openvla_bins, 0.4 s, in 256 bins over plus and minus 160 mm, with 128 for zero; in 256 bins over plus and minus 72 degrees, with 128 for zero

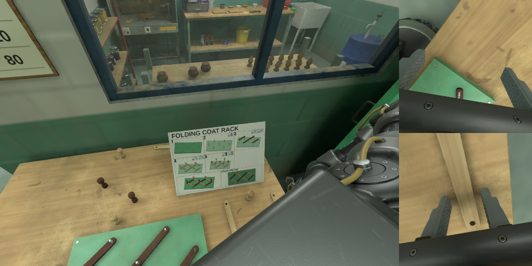R 350 338 714, 0 69 72, 99 -11 10, 44. L -530 474 385, 0 69 72, -63 -56 54, 110. Base. Camera 769, 0 -69 -72

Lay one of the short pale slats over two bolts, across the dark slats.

128 130 130 128 128 128 101 128 128 128 128 128 128 255 128 128 128
